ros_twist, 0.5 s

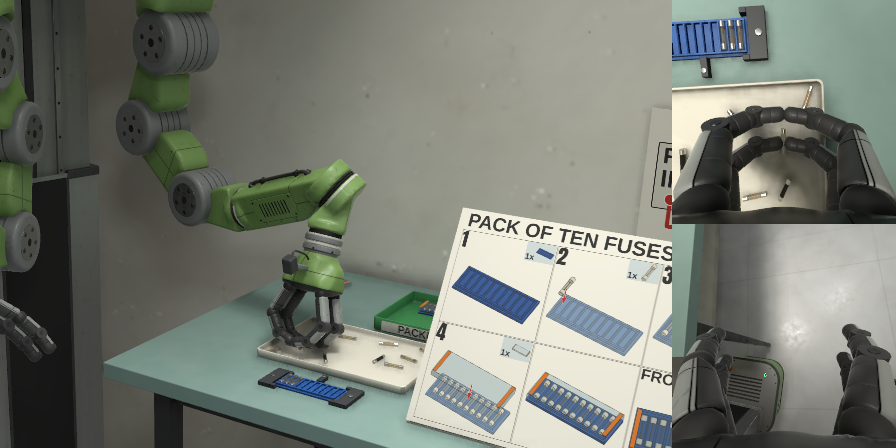R 320 -320 57, 53 20 -82, 15 -98 -13, 126, tips 18 -74 147, 18 74 147, -18 74 147, -18 -74 147. L 462 107 9, 4 -35 -93, -100 -10 0, 0, tips 18 6 132, 18 -7 131, -18 -8 131, -18 8 131. Base. Camera 1387 -953 590, -61 75 -26, 77 64 4

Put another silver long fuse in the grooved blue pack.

right_twist: {linear: {x: 0.001, y: 0.000, z: 0.000}, angular: {x: 0.00, y: 0.00, z: 0.00}}
right_gripper: {position: 0.126}
right_thumb: {thumb_x: 0.000, thumb_y: 0.000, thumb_z: 0.000}
right_index: {index_x: 0.000, index_y: 0.000, index_z: 0.000}
right_middle: {middle_x: 0.000, middle_y: 0.000, middle_z: 0.000}
right_ring: {ring_x: 0.000, ring_y: 0.000, ring_z: 0.000}
left_twist: {linear: {x: 0.001, y: -0.001, z: 0.041}, angular: {x: 0.00, y: 0.00, z: 0.00}}
left_gripper: {position: 0.000}
left_thumb: {thumb_x: 0.000, thumb_y: 0.001, thumb_z: -0.003}
left_index: {index_x: 0.000, index_y: 0.001, index_z: -0.002}
left_middle: {middle_x: 0.000, middle_y: 0.001, middle_z: -0.002}
left_ring: {ring_x: 0.000, ring_y: 0.000, ring_z: -0.003}
cmd_vel: {linear: {x: 0.000, y: 0.000}, angular: {z: 0.000}}
